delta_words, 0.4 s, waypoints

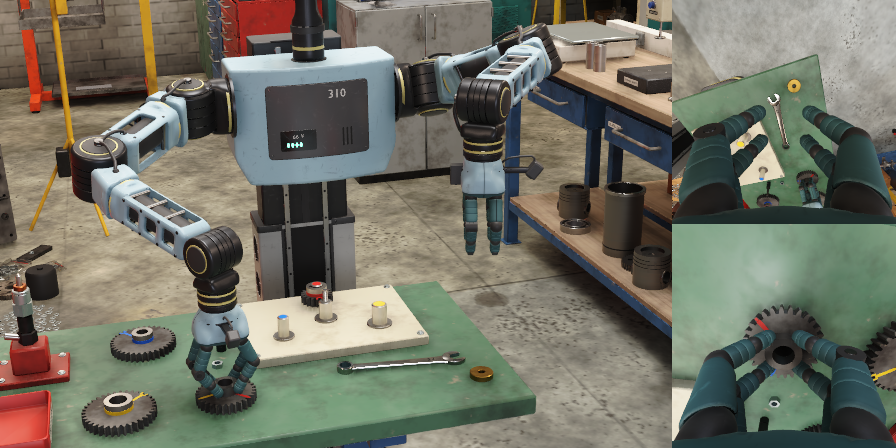R -203 766 1407, 0 100 0, -93 1 -37, 15, tips 19 -16 129, 19 16 129, -19 16 129, -19 -17 130. L 206 569 1483, 0 100 0, -7 0 -100, 37, tips 19 27 131, 19 -27 131, -19 -26 131, -19 27 131. Base. Camera 796, -1 34 94, 100 4 0

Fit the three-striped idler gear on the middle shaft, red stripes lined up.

R right 2 up 13 away 3 tipaway 0 close 15t499511496i500479490m500479490r500524488 L right 0 close 1t500501499i500499499m500500500r500500500 B500500500
